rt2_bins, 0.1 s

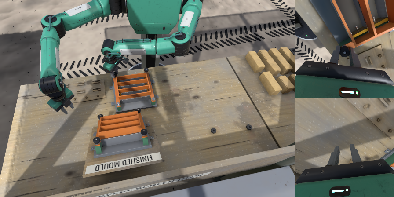R 720 -457 117, 0 0 -100, -83 56 0, 31. L 448 -245 77, 1 1 -100, 88 -48 0, 27. Base. Camera 1188 -58 953, -54 2 -84, 1 100 1

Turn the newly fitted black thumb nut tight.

0 128 128 128 128 128 128 183 128 128 128 128 128 88 255 128 128 128
